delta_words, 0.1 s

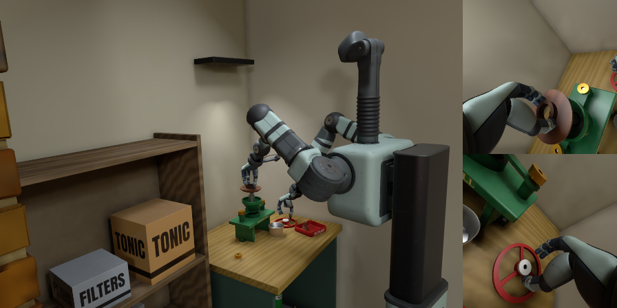R 231 589 1523, 0 100 -1, -67 1 75, 46, tips 13 10 104, 20 68 105, 5 69 105, -8 34 55. L 65 406 1420, -2 100 -1, 54 0 -84, 34, tips 13 -15 105, 20 -62 106, 5 -63 105, -9 -36 47. Base. Camera 639, -1 18 98, 100 5 0

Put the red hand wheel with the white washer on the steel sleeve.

R up 1 near 1 open 1t500499500i500500500m500501500r500500500 L right 1 down 1 near 1 tipaway 0 close 15t501478495i499511498m500511496r500500500 B500500500
